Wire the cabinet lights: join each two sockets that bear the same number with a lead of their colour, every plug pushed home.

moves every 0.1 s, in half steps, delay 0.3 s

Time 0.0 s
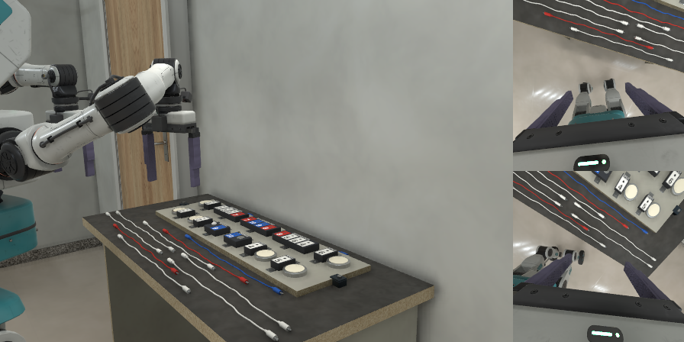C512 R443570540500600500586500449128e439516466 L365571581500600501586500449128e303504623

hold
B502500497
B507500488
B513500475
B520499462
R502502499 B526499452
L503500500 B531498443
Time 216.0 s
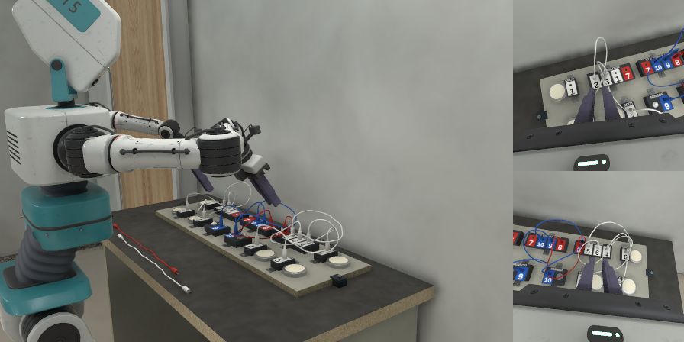C512 R507597587548582532557498418019e477543491 L448610685547587514546489412019e343541689

L484488422472478510500
L487496419471478509500e517488496
L490502417471478509500e520494496
L494504419472478510500e527502495
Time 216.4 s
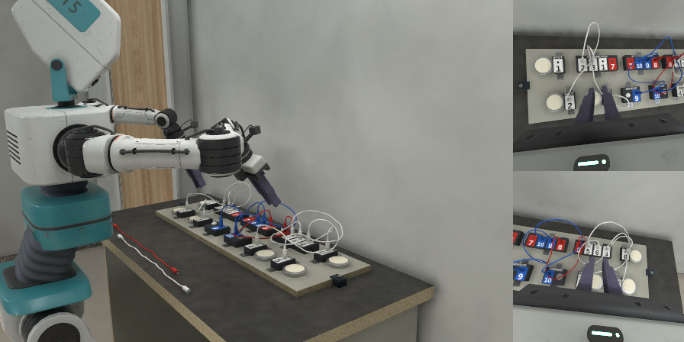C512 R507597587548582532557498418019e477543491 L443604670539592503562476425019e343538688

L496508417472478510500e527504495
L496510417471478509500
L496508417472476508500
L496506420472476508500
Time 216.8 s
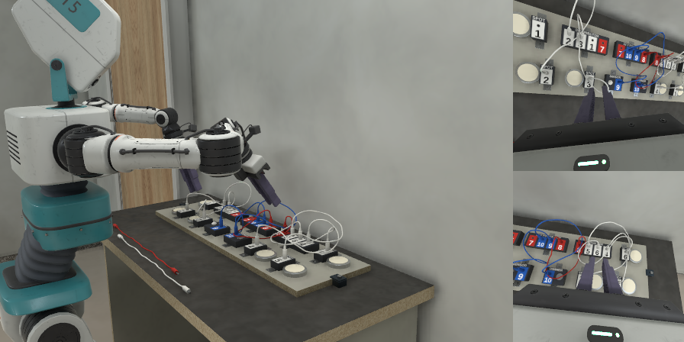C512 R507597587548582532557498418019e477543491 L441604652533594490575467443019e348537687

L496508417471478509500
L494508419472478510500
L494508419474478509500e517508496
L494508419472478508500
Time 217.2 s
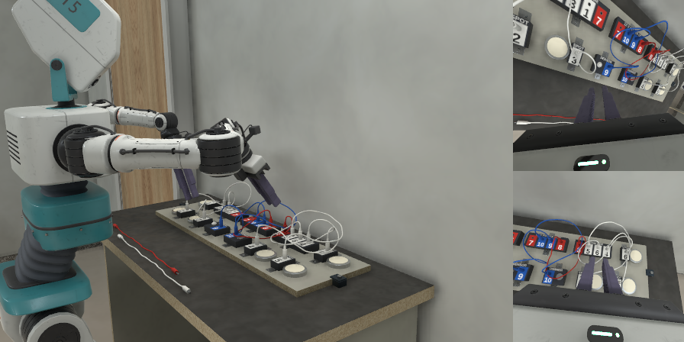C512 R507597587548582532557498418019e477543491 L440606634530592476586462465019e353539687

L496506420471478509500
L496506417471478509500
L496508417471478509500
L494508419472476508500
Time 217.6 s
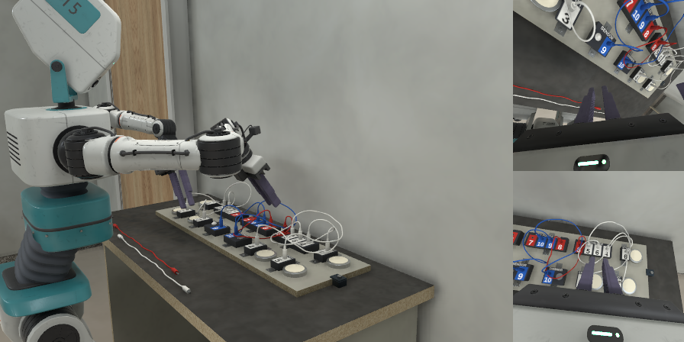C512 R507598587548582532557498418019e477544491 L439608618530588464592463485019e357541685

L494508419474476509500
L494510419472478510500e524520491
L496512420471478509500
L494516421472476508500
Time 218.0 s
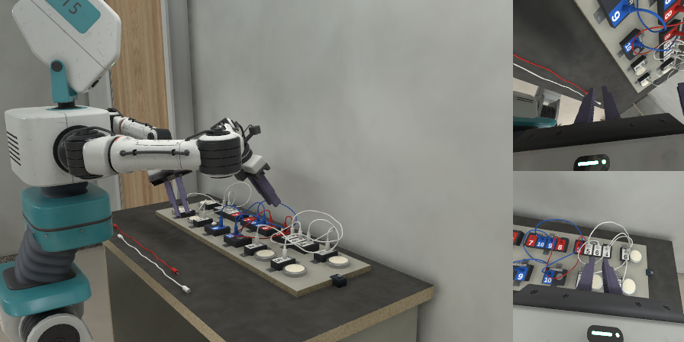C512 R507597587548582532557498418019e477544491 L438609600531581451595469509019e361546684

L494520424474478509500
L495520439478482508500
L497520453483486504500e493590482
L496520461485488504500e470634473
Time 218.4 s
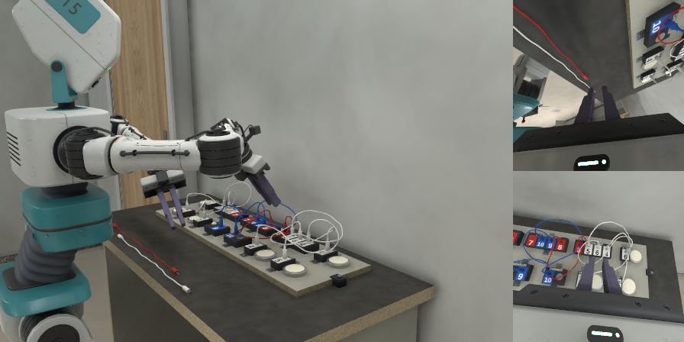C512 R507597587548582532557498418019e477544491 L437612582536572441593480531019e367552681

L497526469485488504500e459640461
L498546470481484505500e446634451
L497562469478480508500e438618448
L496552477485486504500e451576460
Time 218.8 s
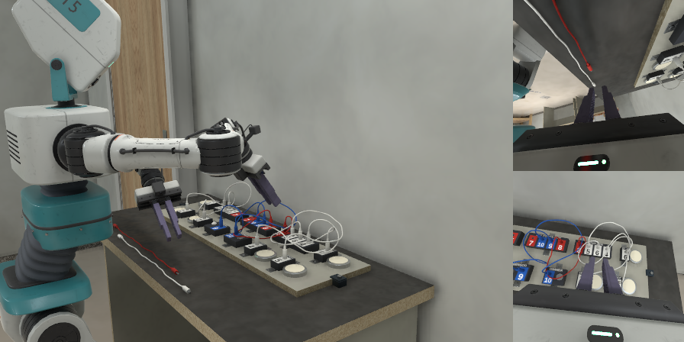C512 R507597587548582532557498418019e477543491 L436617570540564434589491544019e367571677

L498532491e472536479
L500516500e489514493
hold
hold
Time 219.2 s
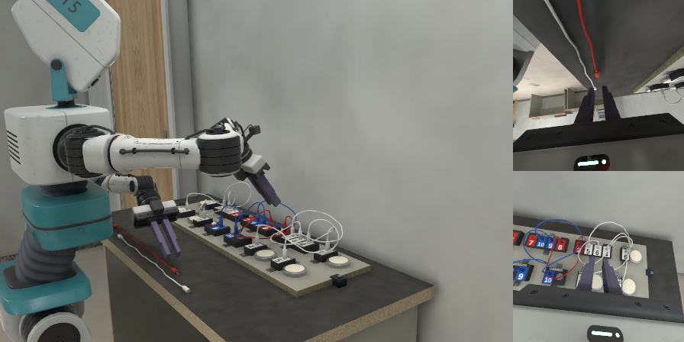C512 R507597587548582532557498418019e477543491 L435627564544558431584500554019e356595667

hold
hold
L500522500498500501500e487514490
L503542500496500501500e475528479
L502542499e476528478
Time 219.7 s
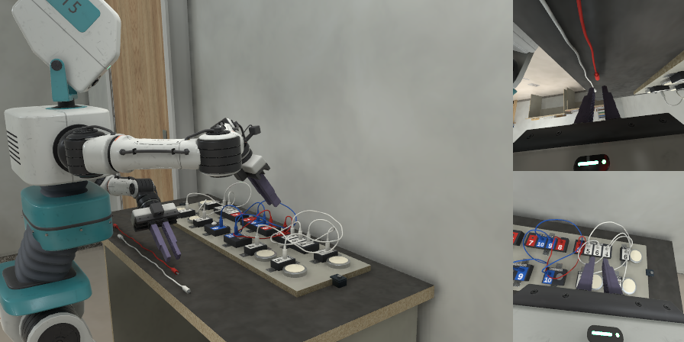C512 R507597587548582532557498418019e477543491 L435629564545558432584499554019e354597666

L500530500e484520484
L500516500e490516488
Le491512489
L500502500
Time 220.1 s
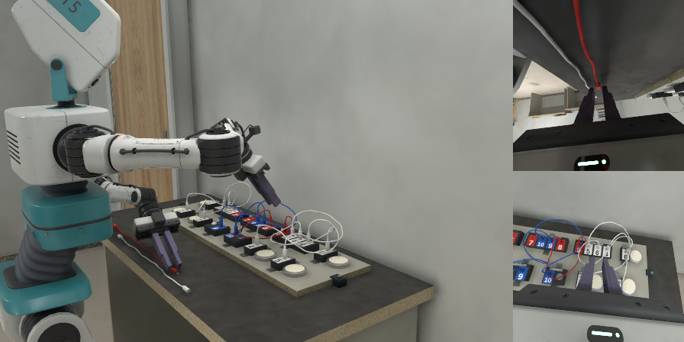C512 R507597587548582532557498418019e477543491 L436636564544557430584501554019e351601663

hold
hold
L500502500500500500481
hold
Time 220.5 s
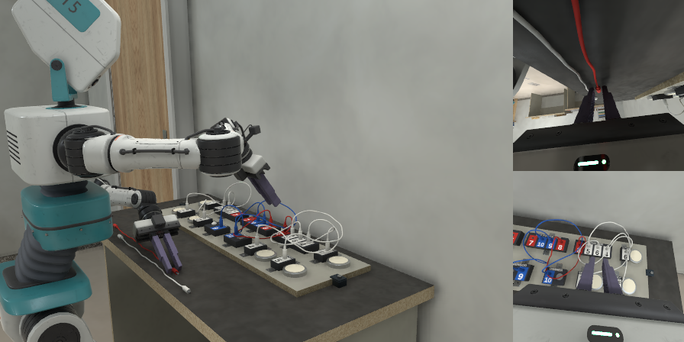C512 R507597587548582532557498418019e477543491 L436637564545556430584501554019e349603661

hold
hold
hold
hold
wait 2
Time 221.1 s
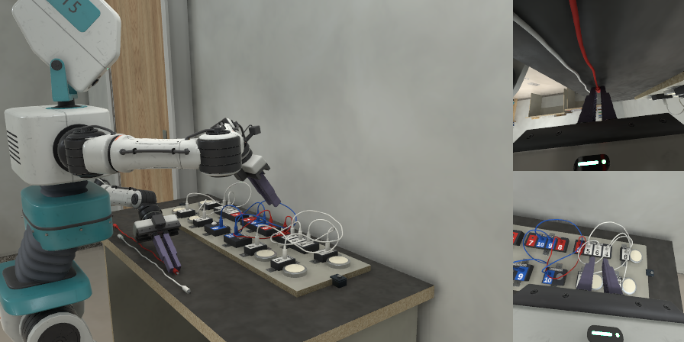C512 R507597587548582532557498418019e477543491 L436637565545556430584500554010e349603661

L500468500506504500500e508506491
L501436504511506501500e526498494
L509418516520510502500
L516420531527516501500
L520430546531518500500
L523442559533518499500
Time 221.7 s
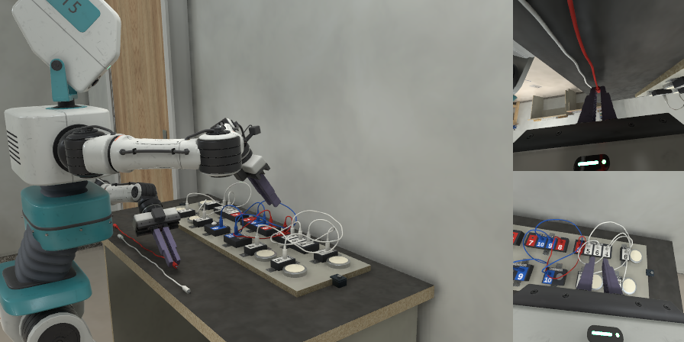C512 R507597587548582532557498418019e477543491 L436630565543559432585498552010e351603660

L527456569533518499500
L531466574533518501500
L533476577533518501500
L533482579533518501500
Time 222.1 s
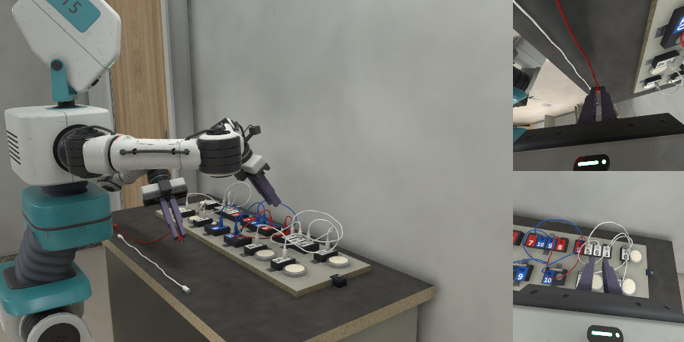C512 R507597587548582532557498418019e477543491 L439617573536572441590489542010e367590665

L531488581531518500500
L531490581533516499500
L531492581533516499500
L533492579534518500500e523448502
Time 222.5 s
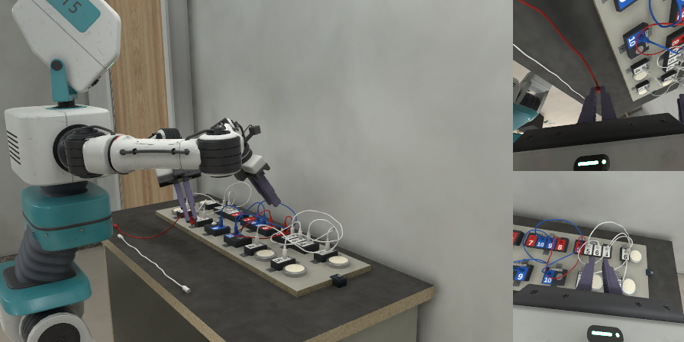C512 R507597587548582532557498418019e477543491 L446610589529585456595481525010e376577669

L531492581534518500500e521448500
L531490581534516500500
L533492579533516499500
L533492579533518499500
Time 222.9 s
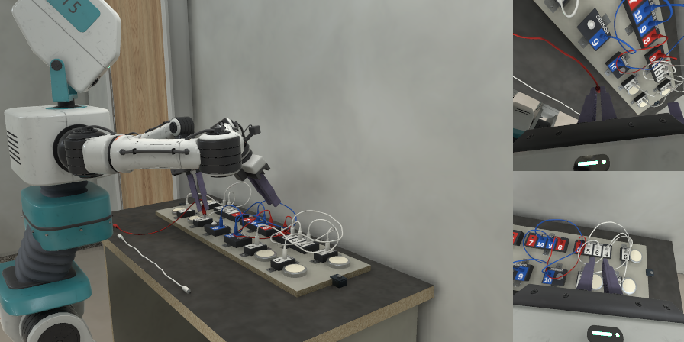C512 R507597587548582532557498418019e477543491 L453607609523594477597477505010e381566670

L531490581533518499500
L531490581534518500500
L531492581534518500500
L531494581533516499500
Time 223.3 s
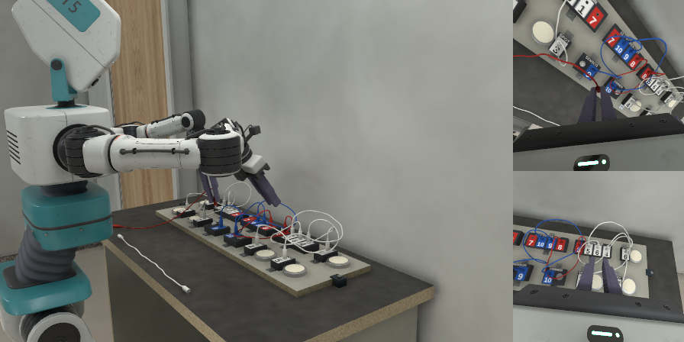C512 R507597587548582532557498418019e477543491 L460606627522598498597478486010e385557669

L531496581533516499500
L531502581533518499500e506480498
L532510578533518499500e500488500
Re500506500 L530522576533518499500e500498500
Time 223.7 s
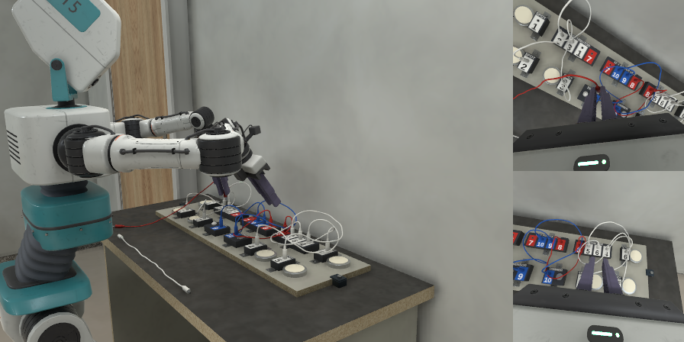C512 R507597587548582532557498418019e477543491 L466604643522596517594483470010e387552668

L526542565534518500500
L520558551531516500500
L510566528520510499500
L503566510
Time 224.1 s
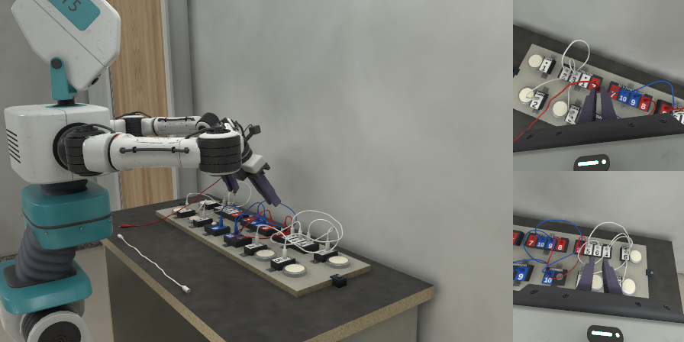C512 R507597587548582532557498418019e477543491 L474606662527588539588494453010e387549667

L501546502
L500522500
L499508498
hold
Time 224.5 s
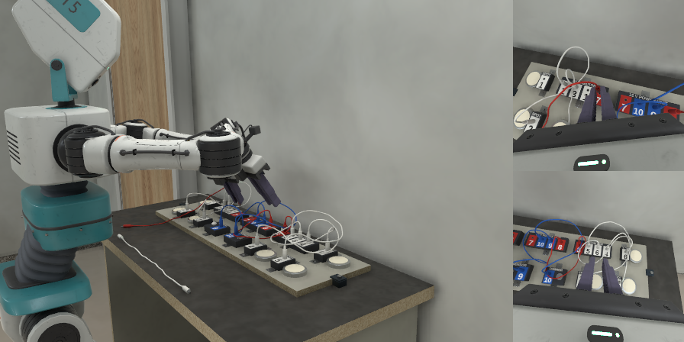C512 R507597587548582532557498418019e477544491 L477620670530581550584502446010e388556666

hold
hold
hold
L500504500
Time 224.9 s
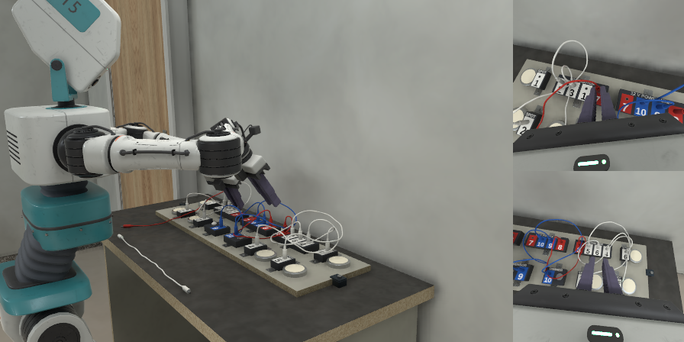C512 R507597587548582532557498418019e477544491 L477623670530581549584502446010e388558666

L500512500
L499518498
L499520498
L499522498
L497528497
L496534495e500508497
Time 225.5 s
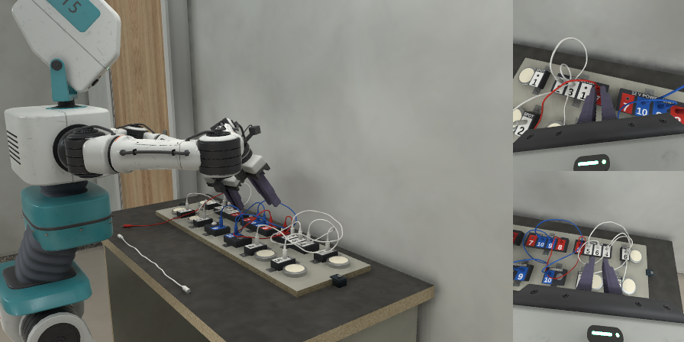C512 R507597587548582532557498418019e477544491 L477625669530582549584502446011e388559666

L496540495
L495540494
L495532494
L497518497
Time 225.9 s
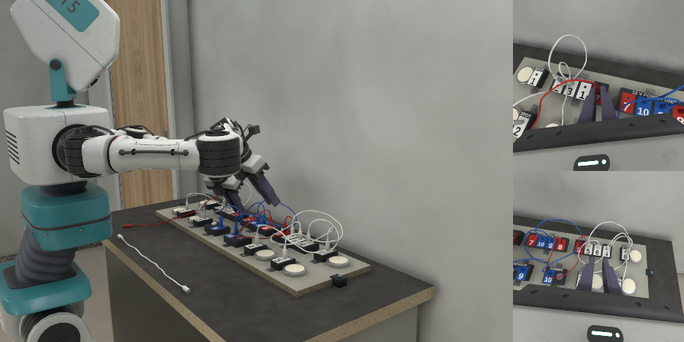C512 R506597587548581532557498418019e477544491 L477626669531580551585501447011e388560665

L500506500
L500502500
hold
hold
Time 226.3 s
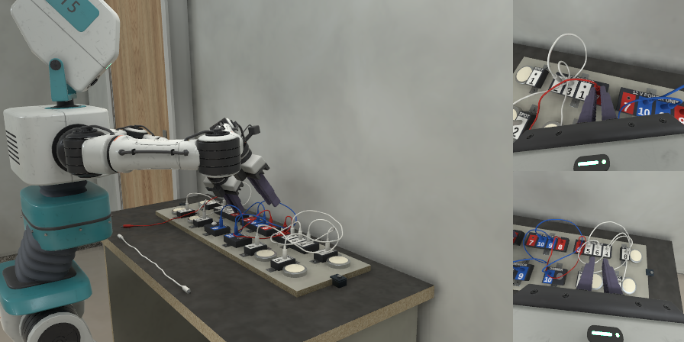C512 R506597587548582532557498418019e477544491 L477627670531580551585501447010e388560665

L500502500500500500510
L500502500500500500508
hold
hold
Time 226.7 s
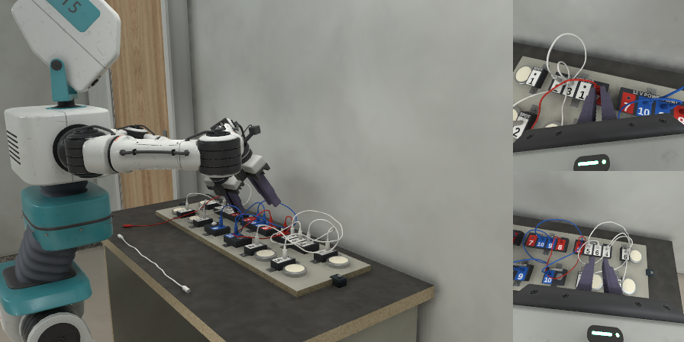C512 R507597587548582532557498418019e477544491 L477627670530581550584501446010e388560665

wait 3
L500500500
hold
hold
L491474484
L480446467498502501500
L471432462493506511500
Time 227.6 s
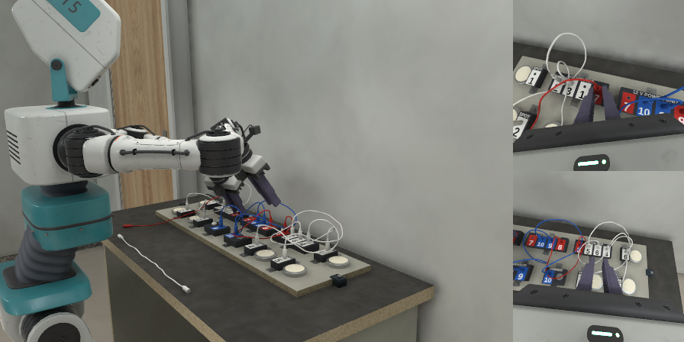C512 R507597587548582532557498418019e477544491 L477627670530581550584501446018e388560665

L463434463487510522500e498456510
L455442465483512527500e493456511
L444450471482512528500e492462512
L435460482480512530500
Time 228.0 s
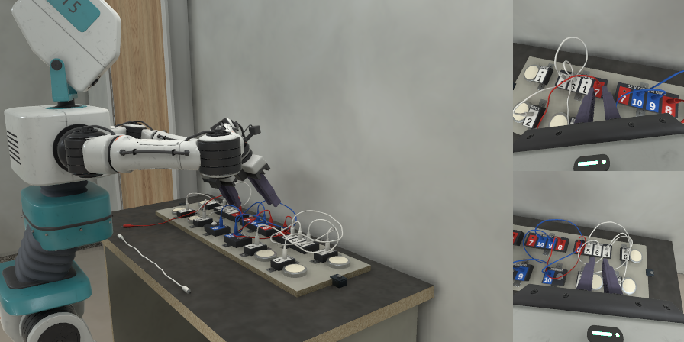C512 R507597587548582532557498418019e477544491 L473618664529583547583503444018e387555667

L427470488480514530500
L422480495482514528500
L418492499483514530500
L419498506482514531500e470492523
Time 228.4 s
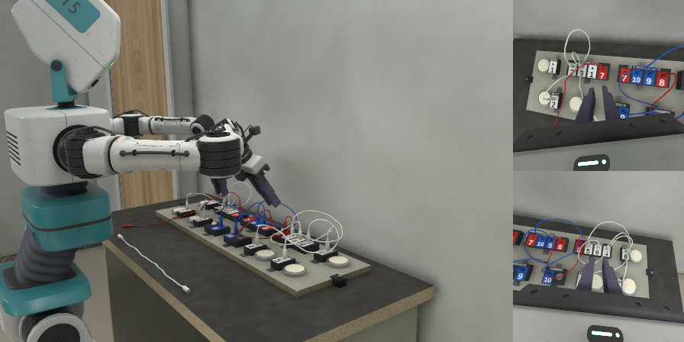C512 R507598587548582532557498418019e477544491 L461607658515593534576511436018e384547670

Re500500500 L418504509480514530500e467478523
L420508510482514528500e467472520
Re500498500 L421510512482512528500e470476517
L421510512482512531500e469482516
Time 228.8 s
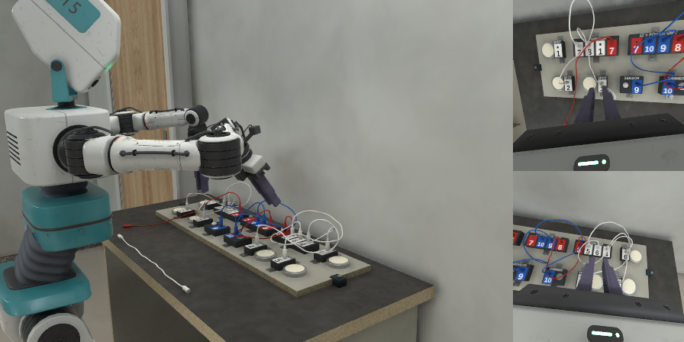C512 R507597587548582532557498418019e477544491 L444604657497598520565517426018e378546676

L419508513482514531500e472478513
L419510513482514528500e473478512
L421510512482512528500e478472508
L421510512483514530500e481476505
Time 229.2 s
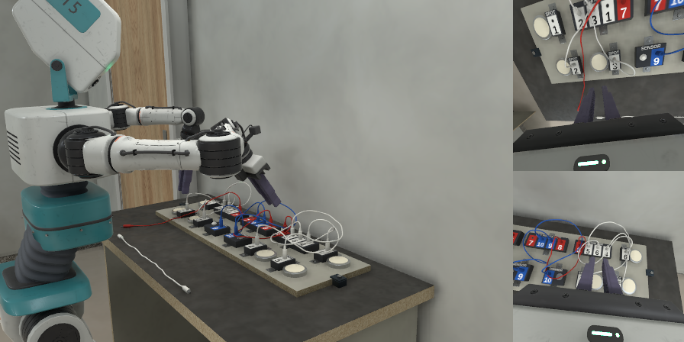C512 R507597587548582532557498418019e477544491 L426606660478597508553519418018e370540680

L422510513483514530500e485486504
L421512512482514528500e488494505
L421514512482512528500e487502506
L421518512482514528500e487506506
